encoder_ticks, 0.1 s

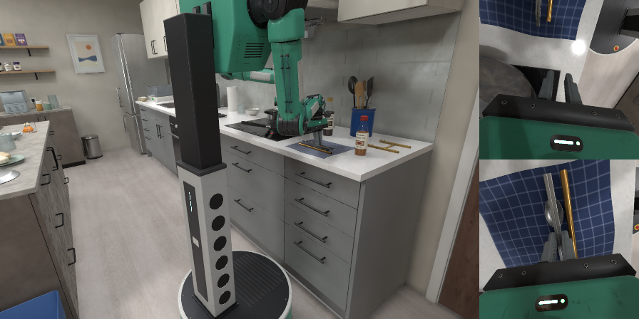R joints 10 -4 -22 86 -10 -103 119, 500 -116 27, -3 -20 -98, -99 16 0, 11. L joints 58 29 -90 106 57 -85 -20, 466 79 137, 1 3 -100, -99 16 0, 20. Torso joints 945. Base. Camera -603 -831 414, 60 73 -34, 76 -65 -5
2166,2002,1799,3027,1932,879,3407,11,2703,2377,1023,3252,2701,1082,1817,20,945,0,0,2048

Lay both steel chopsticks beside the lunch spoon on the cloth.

2164,2002,1800,3019,1931,889,3410,0,2703,2378,1023,3253,2701,1082,1818,20,945,0,0,2048
